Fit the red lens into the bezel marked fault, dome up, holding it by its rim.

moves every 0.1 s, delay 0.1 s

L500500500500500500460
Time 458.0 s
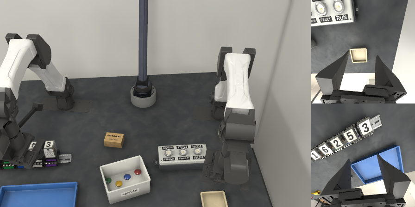C542 R404716428502600501600498491075 L549719413498600500599502490075

L496499499498502500460
L490497499496506500462
L481496501495511500500
L470496504494516498500
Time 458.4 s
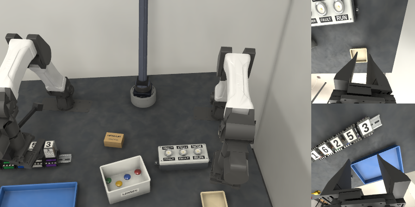C542 R404716428502600501600498491075 L548719412497600500599503489030

L455497505493522498500
L444498503492525498500
L438497507494528498500
L439494514497529497500
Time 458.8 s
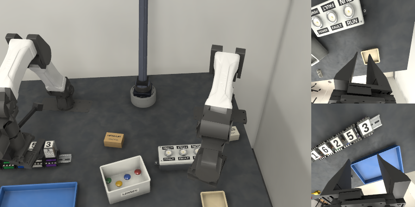C542 R404716428502600501600498491075 L534720415498600499595502469030

L441493518498529496500
L442494517497529496500
L443499518498529495500
L443503518499530494500
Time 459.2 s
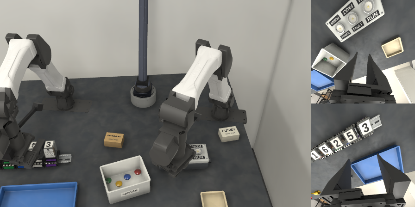C542 R404716428502600501600498491075 L514717420496600495583500444030

L441506517499530494500
L440507515498530494500
L443510514498528495500
L450512514499525494500
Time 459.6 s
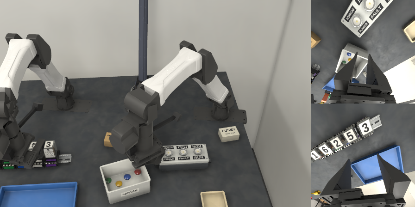C542 R404716428502600501600498491075 L493718426496600493563497423030

L461512511499520495500
L473511507499515495500
L485508503
hold
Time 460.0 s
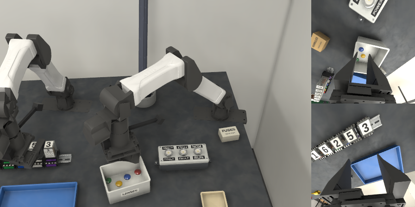C542 R404716428502600501600498491075 L479721430494600492547496412030

hold
hold
L502504500500502497500
L490500505499500504500
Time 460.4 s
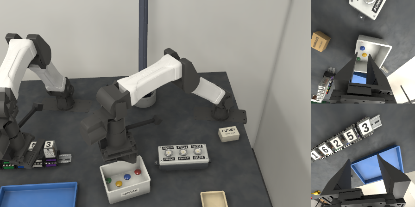C542 R404716428502600501600498491075 L478721430495600492545495411030

L478498511498499511500
L472506515498499514500
L471512517498499516500
L476516510497499517500
L485520502498497516489
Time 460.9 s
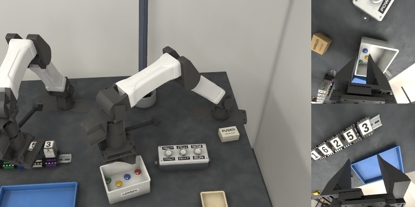C542 R404716428502600501600498491075 L476725433492599493546497411030

L494520498499497513500
L497517498500497510500
L497507496500498508500
hold
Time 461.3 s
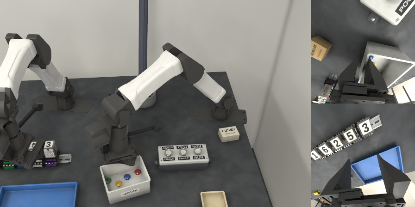C542 R404716428502600501600498491075 L476733436487599494546501411019

hold
L493489497
hold
hold
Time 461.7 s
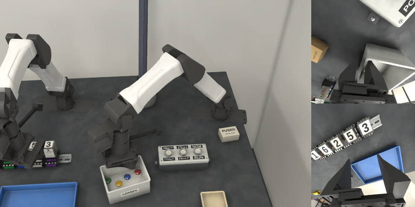C542 R404716428502600501600498491075 L476737435486599494547502412019

hold
L492494503499500505500
L490499506498502505500
L489502508
L490503507
L490501506
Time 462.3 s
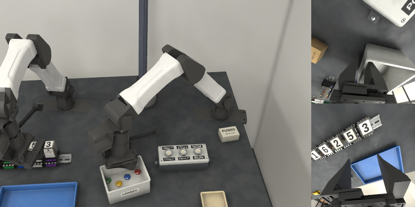C542 R404716428502600501600498491075 L475738436485599494547502412019

L491500503
L494499503499500504500
hold
hold
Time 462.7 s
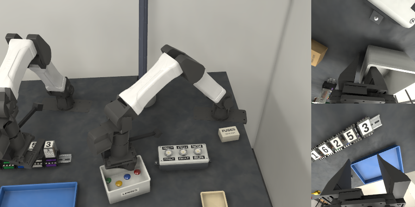C542 R404716428502600501600498491075 L474740437484599494546502411019

L494497503
L493498503499501504500
hold
L494499503
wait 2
L504495505502499500500
L513492506504498497500
L517491508505498496500
L519491509506498495500
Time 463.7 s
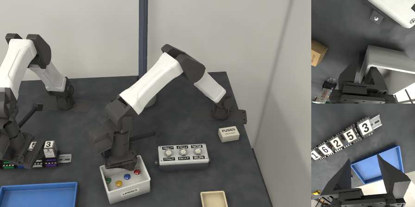C542 R404716428502600501600498491075 L475740436484599494546502411019

L517491509505498495500
L514491507504498496500
hold
hold
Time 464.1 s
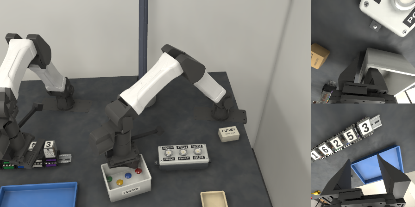C542 R404716428502600501600498491075 L478740438489599497547503412019

hold
hold
hold
L508493497499504498510
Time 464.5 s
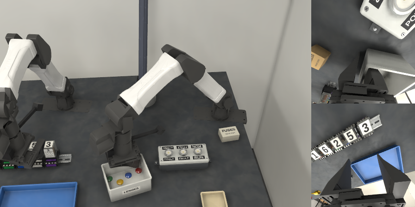C542 R404716428502600501600498491075 L479740439490600498547503412019

L513493494498508496518
L514493492497510495500
L513494490496509496508
L507494485494505499500
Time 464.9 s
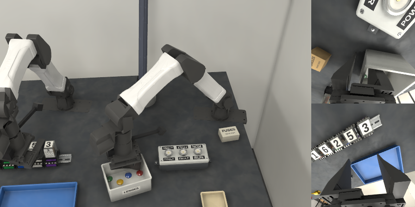C542 R404716428502600501600498491075 L480739438492600498542502409045

L501494481492502502505
L500494481
L500494481493499503500
hold
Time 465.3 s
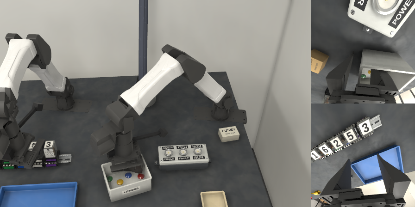C542 R404716428502600501600498491075 L481739437493600496539500408050

hold
hold
hold
L500492492
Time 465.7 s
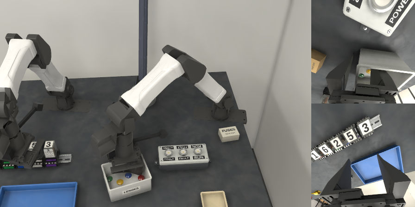C542 R404716428502600501600498491075 L481740435492600495540499408050

L501481499497499500500
L503471506498498497500
L505466510500497494500
L507464510501496491500
L509460506501495491500
L512460501501495491480
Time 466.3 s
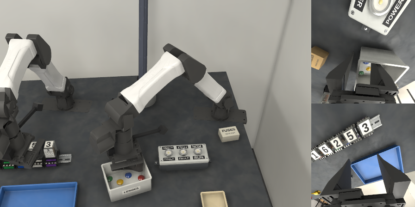C542 R404716428502600501600498491075 L481736436494600495541498409050

L513463492500497491500
L511469484500499491500
L507484474500500492500
L506498466500499492500
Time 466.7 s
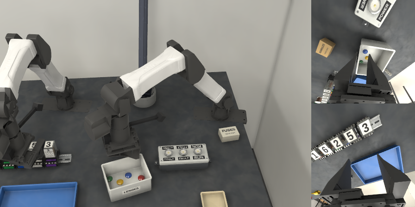C542 R404716428502600501600498491075 L480721434494600493544496410030

L508510467500499492500
L510518475501499492500
L512517487
hold
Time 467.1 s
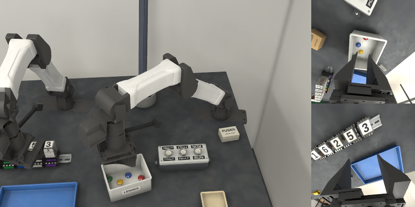C542 R404716428502600501600498491075 L478720424494599490545493411030

L510503499502500494500
hold
hold
L504503498500501500500
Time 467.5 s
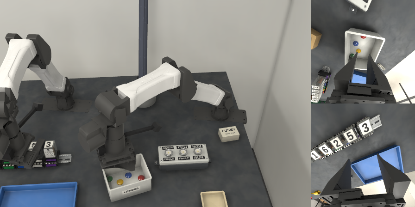C542 R404716428502600501600498491075 L477721422494599489545493411030

L498503496498501506500
L500509497498502508500
L502512497
L502512495496501511500
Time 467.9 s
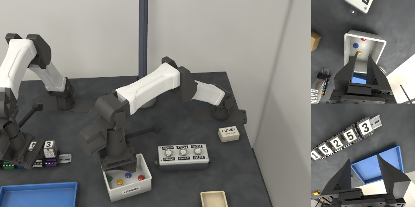C542 R404716428502600501600498491075 L478724423496600491545494411030

L503515495496500510500
L503517496498500507500
L503516497499500505500
L501509497
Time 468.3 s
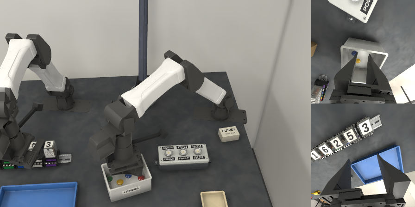C542 R404716428502600501600498491075 L483732425494599492545495411030

hold
L495494496498501506500
hold
L495491497499501505500
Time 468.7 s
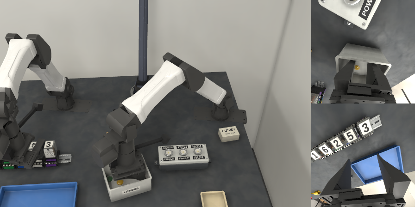C542 R404716428502600501600498491075 L484737425495600493545495411030

L495502500500505502500
L494514503501509499500
L494519504502510498500
L495522504503508497500
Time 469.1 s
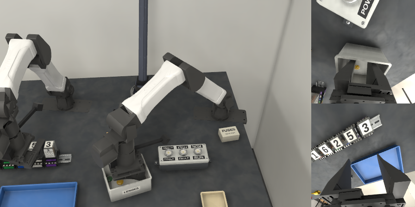C542 R404716428502600501600498491075 L484737425495600493544495410030

L496524505
L496524505503504497500
hold
hold
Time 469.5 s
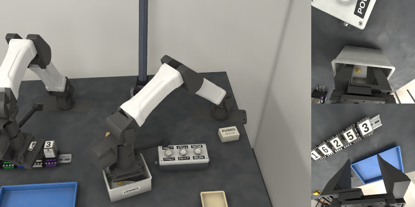C542 R404716428502600501600498491075 L483741426497600495539496408030

L496513502502503499497
hold
L496513502502502499497
hold
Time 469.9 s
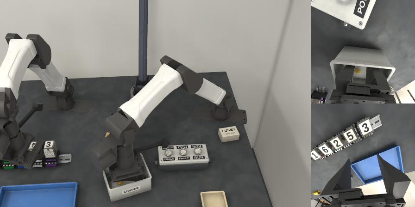C542 R404716428502600501600498491075 L484741426497600495539496408027

L495513502502502499497
hold
L495513502502502499497
hold
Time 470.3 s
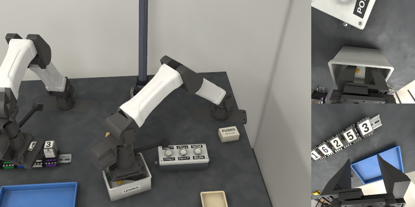C542 R404716428502600501600498491075 L484741426498600495539496408022

hold
L501503507504502497500
L505492511506502494500
L506478511506502495500
L504465510504502497500
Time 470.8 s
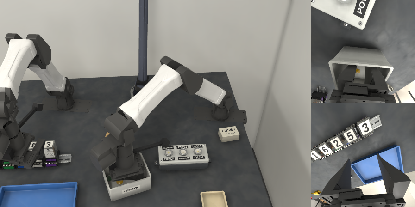C542 R404716428502600501600498491075 L484740426499600496539497408021

L503456508502502499500
L503451507500502500500
L507446501498502501500
L511444496494502502500
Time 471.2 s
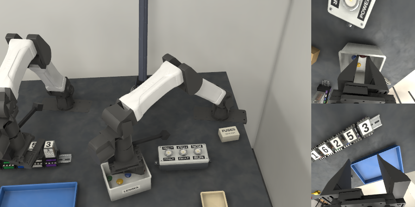C542 R404716428502600501600498491075 L484731426500600496539497408021

L518450494490503506500
L526458496487503509500
L540469504487503509500
L550482508488503508500
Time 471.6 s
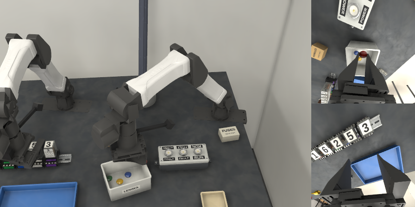C542 R404716428502600501600498491075 L489719427496600492537494407021

L552493513491504508500
L551500517493504508500
L548502519494504508500
L543502517
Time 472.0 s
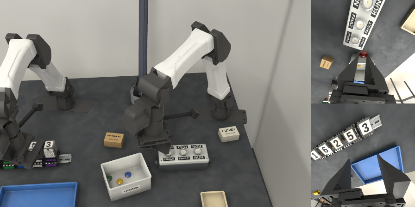C542 R404716428502600501600498491075 L507718435493599488536491407021

L532507513496503506500
L520514508499503504500
L509520505502502501500
L502521502504502500500
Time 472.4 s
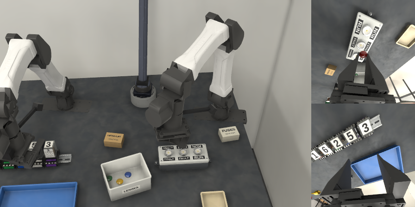C542 R404716428502600501600498491075 L519720440491599486536490407021

L499518500504501500500
L497516499504501500500
L498515500
hold
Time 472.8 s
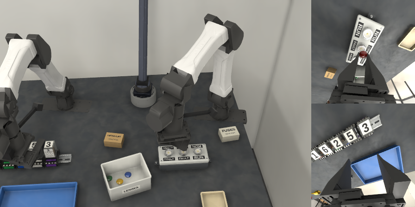C542 R404716428502600501600498491075 L519723441492599488535492407021

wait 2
L499509502503494500500
L498510504504489500500
L498511504504488499500
L499512504505489499500
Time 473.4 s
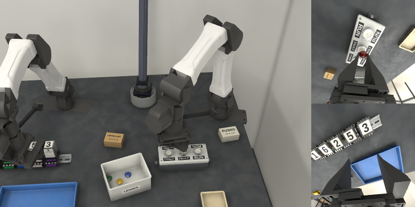C542 R404716428502600501600498491075 L519724441493599489536492407021

L499511503504492499500
L499511502504494499500
L499510502
L499509501503497499500
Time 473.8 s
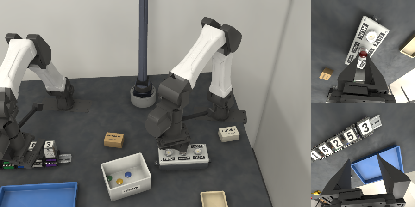C542 R404716428502600501600498491075 L519726442495599491543494410021

hold
hold
hold
hold
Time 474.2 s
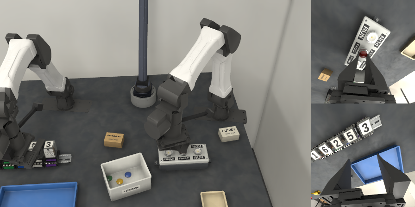C542 R404716428502600501600498491075 L519727442496600493544495410021

L497505501502504500500
L495505501502509499500
L495507501502510499500
L497509501503509498500
L497511501
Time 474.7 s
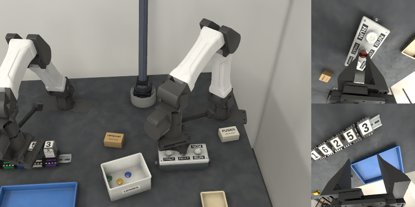C542 R404716428502600501600498491075 L519728442496600493540495409021

L498511502504504498500
L497510502
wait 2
L496500501500500501500
L496493500498497503500
L496492501497496504500
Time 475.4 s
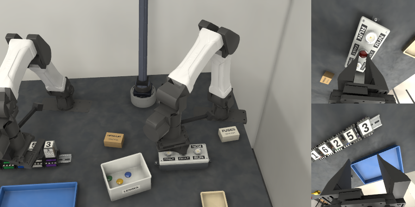C542 R404716428502600501600498491075 L519729442497600494538496408021

L495492501498495504500
hold
hold
hold
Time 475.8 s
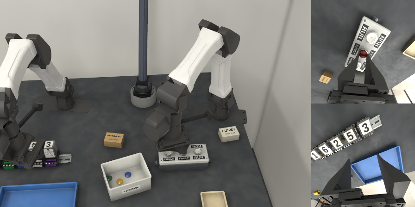C542 R404716428502600501600498491075 L519728442497600494541496409021

L496500501500499502500
L497505501502500500500
L497506502
L498507502502500499500
L498507502503500499500
L498508502
L498507502
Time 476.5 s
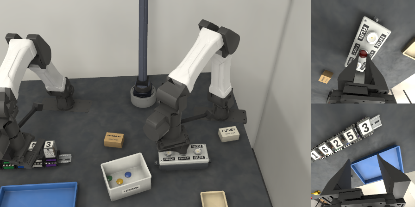C542 R404716428502600501600498491075 L519729442497600494541496409021

hold
hold
L498506502502500499505
hold
hold
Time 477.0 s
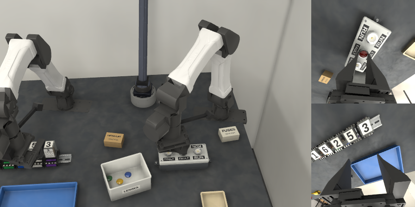C542 R404716428502600501600498491075 L519729443497600495541496409026

hold
L500499502
L505486503502498500500
L509473504502499499518
L511461505502500499500
L510453505501501500500
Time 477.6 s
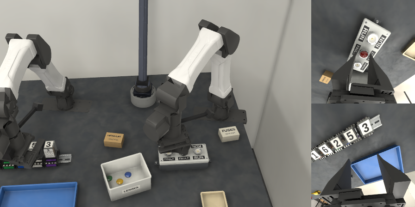C542 R404716428502600501600498491075 L520727443499600496541497409044

L511449505500501501500
L510453505499501502500
L508462504499501502500
L507473503499501502500
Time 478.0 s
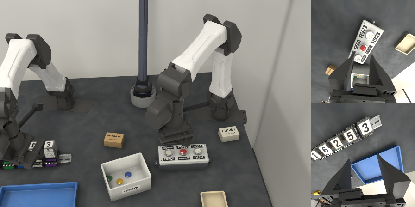C542 R404716428502600501600498491075 L521715443497600494541496409044

L505482503
hold
hold
hold
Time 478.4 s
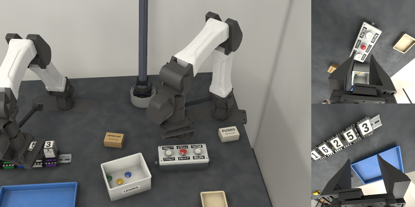C542 R404716428502600501600498491075 L522712443498600495541496409044

hold
hold
hold
hold
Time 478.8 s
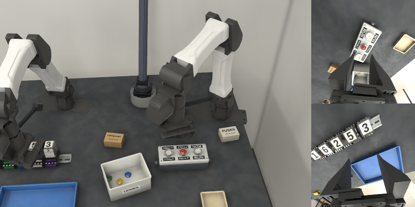C542 R404716428502600501600498491075 L522712443498600495541496409044

hold
hold
hold
hold
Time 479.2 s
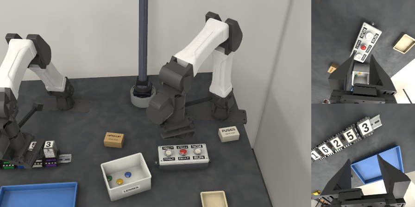C542 R404716428502600501600498491075 L522712443498600495541496409044

done
